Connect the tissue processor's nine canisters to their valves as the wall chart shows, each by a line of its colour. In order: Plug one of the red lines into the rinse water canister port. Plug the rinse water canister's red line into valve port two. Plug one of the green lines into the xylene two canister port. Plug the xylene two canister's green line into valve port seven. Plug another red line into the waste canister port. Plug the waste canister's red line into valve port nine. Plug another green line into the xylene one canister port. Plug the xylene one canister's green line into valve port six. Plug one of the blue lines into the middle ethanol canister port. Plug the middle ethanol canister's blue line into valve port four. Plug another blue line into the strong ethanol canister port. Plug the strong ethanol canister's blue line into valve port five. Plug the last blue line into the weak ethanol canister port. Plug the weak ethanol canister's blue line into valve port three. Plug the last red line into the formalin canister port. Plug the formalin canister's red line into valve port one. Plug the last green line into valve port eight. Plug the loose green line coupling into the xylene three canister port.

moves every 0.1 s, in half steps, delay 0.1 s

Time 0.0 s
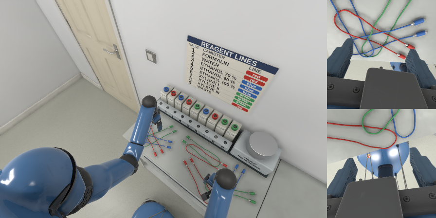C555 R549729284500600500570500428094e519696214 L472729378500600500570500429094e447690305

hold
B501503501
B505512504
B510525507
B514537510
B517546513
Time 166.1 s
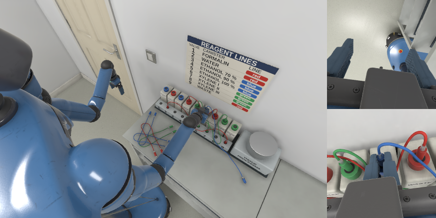C555 R556723400555548569578500438012e477695294 L402729454500600500578500437094e385690378

hold
hold
hold
hold
hold
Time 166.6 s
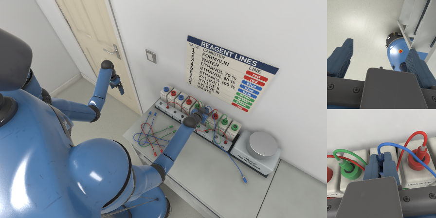C555 R556723400555548569578500438012e477695294 L402729454500600500578500437094e385690378

hold
hold
hold
hold
hold
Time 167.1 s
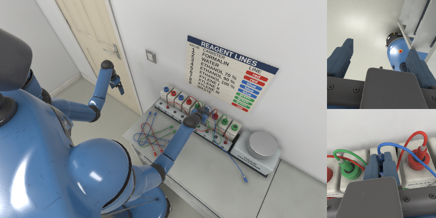C555 R556723400555548569578500438012e477695294 L402729454500600500578500437094e385690378

hold
hold
hold
hold
hold
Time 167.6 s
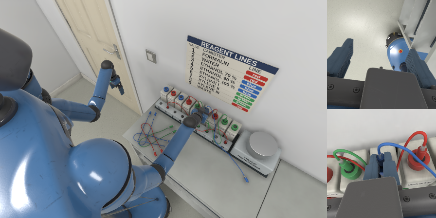C555 R556723400555548569578500438012e477695294 L402729454500600500578500437094e385690378

hold
hold
hold
hold
hold
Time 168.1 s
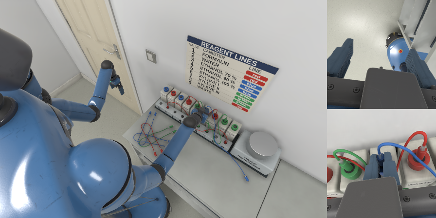C555 R556723400555548569578500438012e477695294 L402729454500600500578500437094e385690378

hold
hold
hold
hold
hold
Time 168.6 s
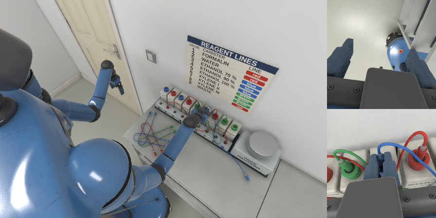C555 R556723400555548569578500438012e477695294 L402729454500600500578500437094e385690378

hold
hold
hold
hold
hold
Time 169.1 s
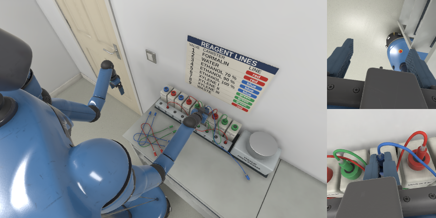C555 R556723400555548569578500437012e477695294 L402729454500600500578500437094e385690378

hold
hold
hold
hold
hold
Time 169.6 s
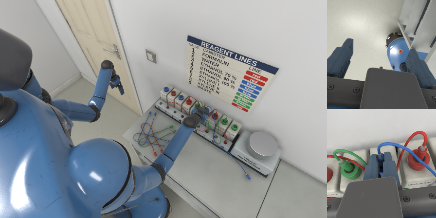C555 R556723400555548569578500437012e477695294 L402729454500600500578500437094e385690378

hold
hold
hold
hold
hold
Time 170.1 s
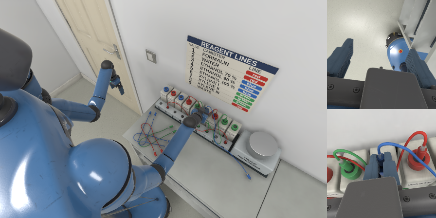C555 R556723400555548569578500437012e477695294 L402729454500600500578500437094e385690378

hold
hold
hold
hold
hold
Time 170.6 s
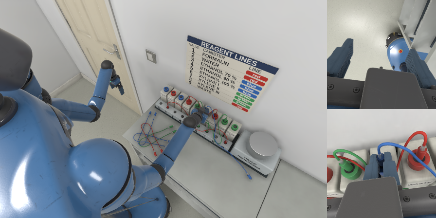C555 R556723400555548569578500437012e477695294 L402729454500600500578500437094e385690378

hold
hold
hold
hold
hold
